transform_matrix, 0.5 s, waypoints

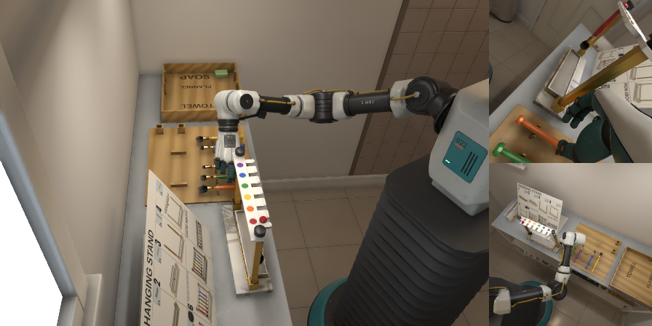R 460 -451 96, 6 -2 -100, 40 92 0, 25, tips 15 27 124, 24 66 125, 6 67 125, -10 40 66, -21 39 60. Base. Camera 949 358 1016, -41 -61 -68, -86 51 6
matrix: -0.916 0.397 0.057 0.460 0.396 0.918 -0.020 -0.451 -0.060 0.005 -0.998 0.096; gripper: 0.025; thumb: 0.015 0.027 0.124; index: 0.024 0.066 0.125; middle: 0.006 0.067 0.125; ring: -0.010 0.040 0.066; little: -0.021 0.039 0.060
base: 0.000 0.000 0.000

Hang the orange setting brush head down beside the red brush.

matrix: -0.915 0.399 0.057 0.459 0.398 0.917 -0.022 -0.452 -0.061 0.002 -0.998 0.083; middle: 0.006 0.066 0.125; ring: -0.010 0.040 0.065
